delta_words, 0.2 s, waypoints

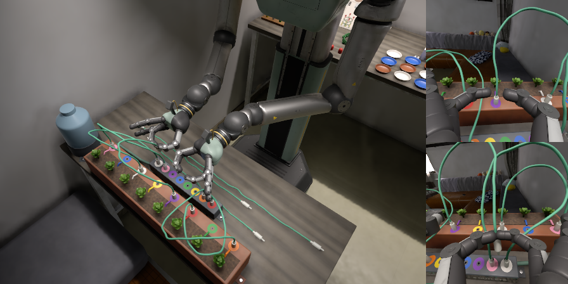R -182 705 573, -56 23 -80, -82 -1 57, 0, tips 0 -10 128, 23 103 128, 0 6 131, -23 103 128. L -90 684 451, -70 20 -69, -70 1 71, 18, tips 0 19 129, 23 -103 129, 0 -17 130, -23 -99 132. Base. Camera 855, 0 76 64, 100 0 0

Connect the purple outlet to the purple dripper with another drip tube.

R left 1 down 1 near 11 tipaway 2 cw 1 tipright 1t500519486i500500500m500470474r500500500 L right 18 up 17 away 6 tipright 6 close 1t500501500i500500500m500500500r500496496 B500500500
